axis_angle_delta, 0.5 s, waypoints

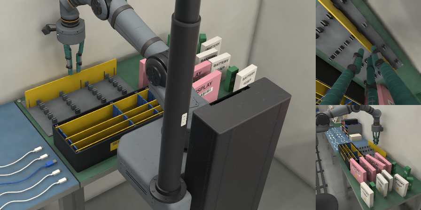R 715 -5 107, 2 0 -100, 100 0 2, 24. Base. Camera -621 689 1187, 59 -49 -64, -60 -80 6

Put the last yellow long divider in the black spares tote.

position: 0.0 0.0 -3.5; rotation: -0.38 -0.31 -0.87 0.4
base: 0.0 0.0 0.0
